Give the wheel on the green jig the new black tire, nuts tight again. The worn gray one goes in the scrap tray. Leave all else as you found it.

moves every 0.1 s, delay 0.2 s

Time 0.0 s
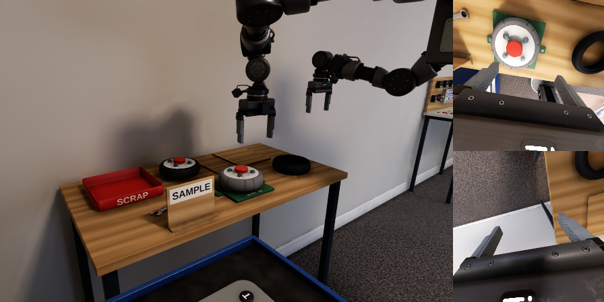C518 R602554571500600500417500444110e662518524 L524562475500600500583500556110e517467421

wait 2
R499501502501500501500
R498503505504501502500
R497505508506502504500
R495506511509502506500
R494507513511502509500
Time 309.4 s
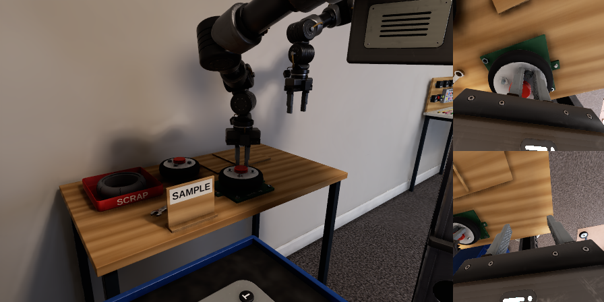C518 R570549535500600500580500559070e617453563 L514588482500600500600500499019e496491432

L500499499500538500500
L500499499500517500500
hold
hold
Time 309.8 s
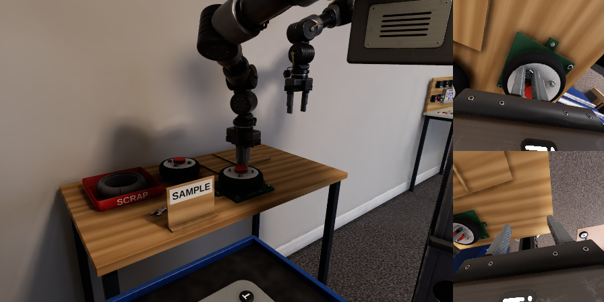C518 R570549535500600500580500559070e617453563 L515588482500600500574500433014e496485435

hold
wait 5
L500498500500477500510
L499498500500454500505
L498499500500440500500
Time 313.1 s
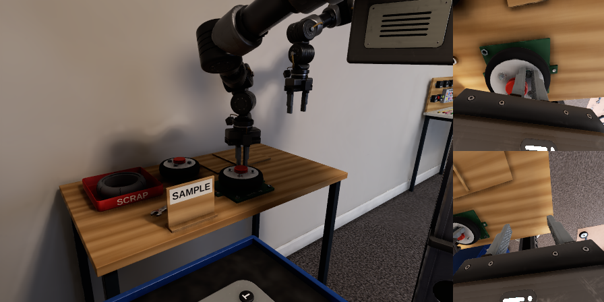C518 R570549535500600500580500559070e617453563 L514588482500600500598500520013e496492431

L500499500500532500500e499488504
L500499500500523500500
L500500500500500500500
hold
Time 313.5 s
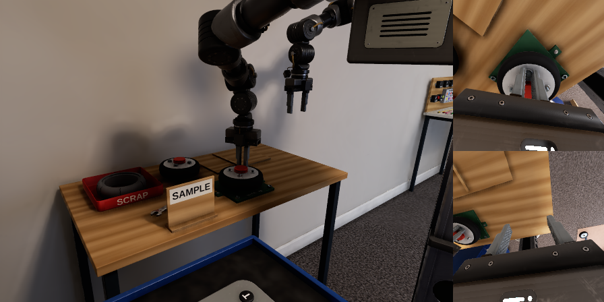C518 R570549535500600500580500559070e617453563 L515588482500600500590500457013e496488433

hold
hold
hold
L500500500500500500506
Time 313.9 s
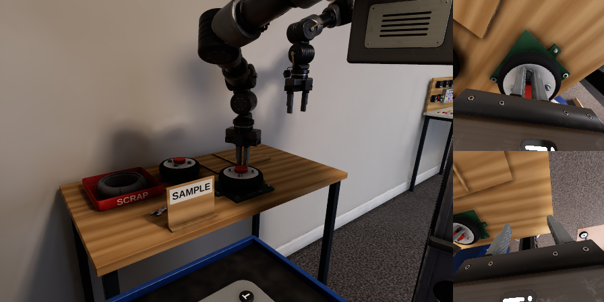C518 R570549535500600500580500559070e616453563 L515588482500600500590500457013e496488433

hold
hold
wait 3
L500488499
L499479495500499500500
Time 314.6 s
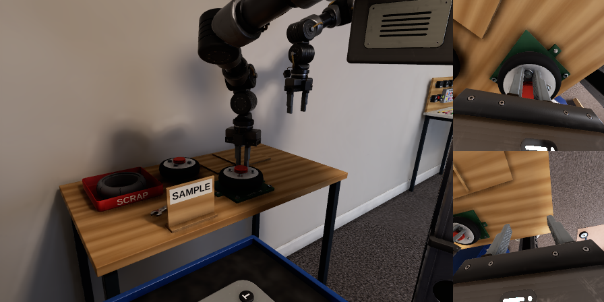C518 R570549535500600500580500559070e616453563 L515588482500600500590500457019e496488434

L496480480500495500500
L495490462500490500504
L492497449500487500500
L492500444500486500500
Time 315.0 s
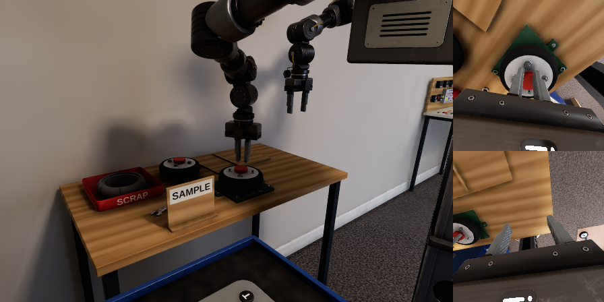C518 R570549535500600500580500559070e617453563 L514582480500600500591500459019e492485431

L492503443500486500500
L493506446500487500500
L495518461500490500500e488512468
L497531476499494500500
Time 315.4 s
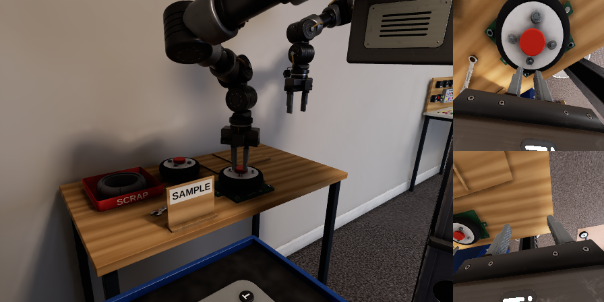C518 R570549535500600500580500559070e617453563 L511581459500600500597500476023e480487414

L499535490
L499527497
L500514501
hold
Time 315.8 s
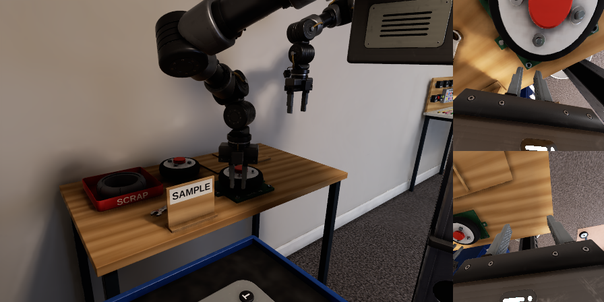C518 R570549535500600500580500559070e617453563 L510591448500600500599500486023e478493405

L500501500501500500500
hold
hold
hold
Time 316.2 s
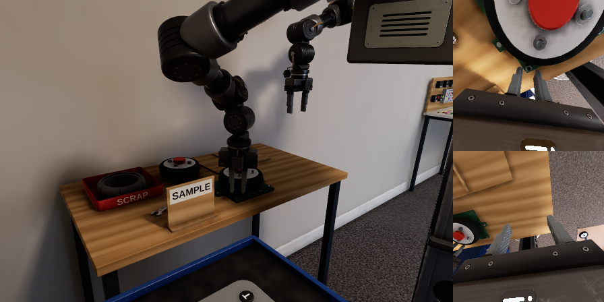C518 R570549535500600500580500559070e617453563 L510595448500600500599500486023e479496405

L500506500
L500511499
L501514499
L500511499
L500507500
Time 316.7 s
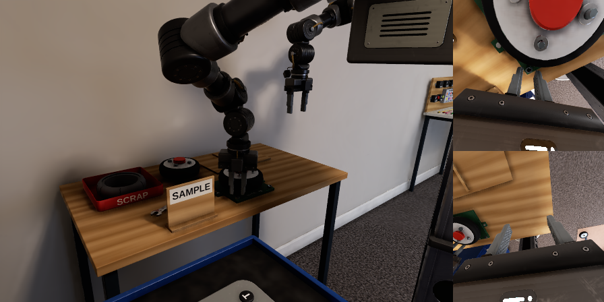C518 R570549535500600500580500559070e616453563 L510597448500600500599500486023e479497404

hold
hold
hold
L500500500500500500477
